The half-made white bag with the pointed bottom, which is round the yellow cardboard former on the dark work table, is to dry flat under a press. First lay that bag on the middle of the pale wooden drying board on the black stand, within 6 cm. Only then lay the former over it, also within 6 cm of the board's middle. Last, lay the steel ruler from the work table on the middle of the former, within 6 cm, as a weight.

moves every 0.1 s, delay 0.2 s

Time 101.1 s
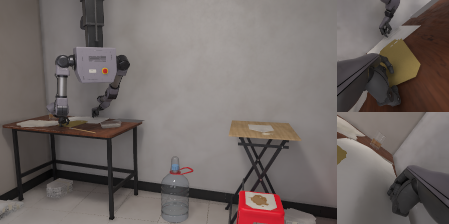C510 R312627934473595516419469549000t521544580i520544623m505544574r489540566l473538560e377559848 L272631843504599510473510404020t516477608i523429609m505456574r489460566l473463559e306579750

R502505498i500494497 L501498502
L501498501
Ri500496498 L501497500
Ri500496498 L502497500
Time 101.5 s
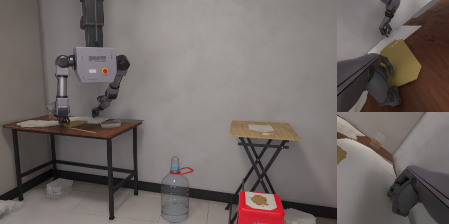C510 R312627934473595516419468549000t521544580i520540621m505544574r489540566l473538560e377559848 L272630844504599510473510404020t515478609i523429609m505456574r489460566l473463559e306579751

L501498500
hold
hold
R502505498i500498499
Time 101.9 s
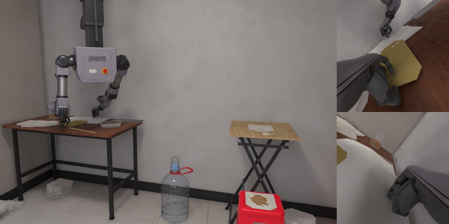C510 R312627934473595516419469549000t521544580i520538620m505544574r489540566l473538560e377559848 L272629845504599510473511404020t515478609i523429609m505456574r489460566l473463559e306579751

hold
R502505497i500499499
Ri500499500
Lt500500499
Ri500499500 L501501498
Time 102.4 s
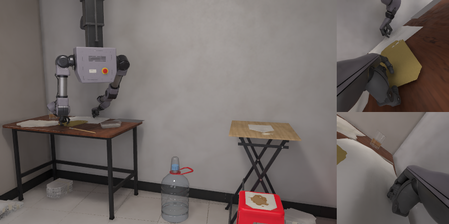C510 R312628934473595516419469549000t521544580i520538620m505544574r489540566l473538560e377559848 L272629845504599510473510404020t515478609i523429609m505456574r489460566l473463559e306579751

Ri500498499
Ri500498499 L501500499
Ri500499499
Lt500500501
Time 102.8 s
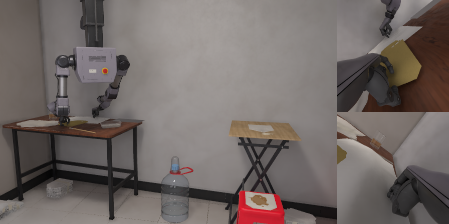C510 R312627934473595516419469549000t521544580i520538621m505544574r489540566l473538560e377559848 L272629845504599510473510404020t516478608i523429609m505456574r489460566l473463559e306579751

Ri500501500
Ri500502501
Ri500502501
Ri500502501
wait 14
Ri500501500
hold
hold
Ri500500501
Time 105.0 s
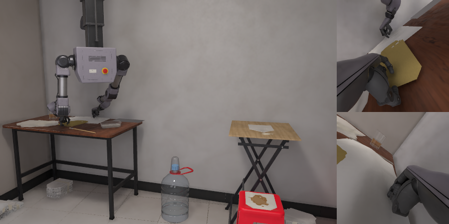C510 R312628934473595516419469549000t521544580i520539620m505544574r489540566l473538560e377559848 L272629845504599510473510404020t515478609i523429609m505456574r489460566l473463559e306579751

Ri500499500
hold
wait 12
L501501499499500501500
L501501500497500501500
